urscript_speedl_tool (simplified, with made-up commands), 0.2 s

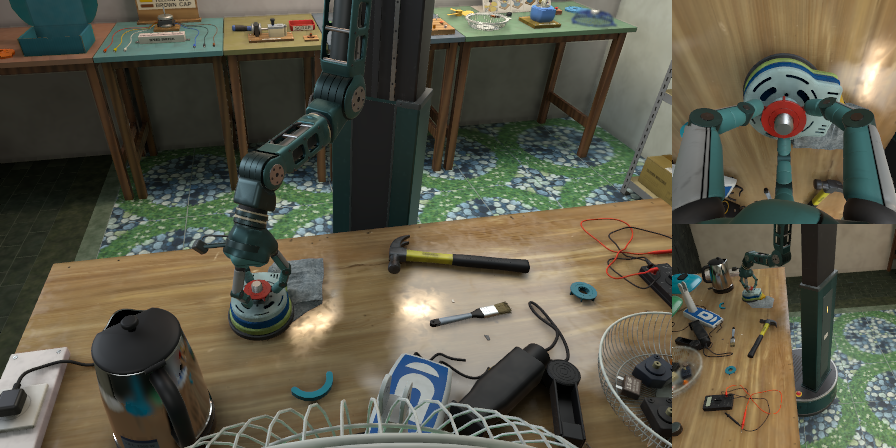R -157 685 725, 2 100 4, 41 -5 91, 54, tips 0 -36 152, 31 18 152, -30 17 152. Base. Camera 766, 0 59 81, 100 0 0

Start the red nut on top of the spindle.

speedl(in_tool([0.001, 0.001, 0.000, -0.04, 0.00, -0.65]), a=5)
rq_move(155)
set_thumb([0.000, -0.009, 0.000])
set_index([0.012, 0.009, 0.001])
set_middle([-0.008, 0.007, 0.000])
set_base([0.000, 0.000, 0.00])
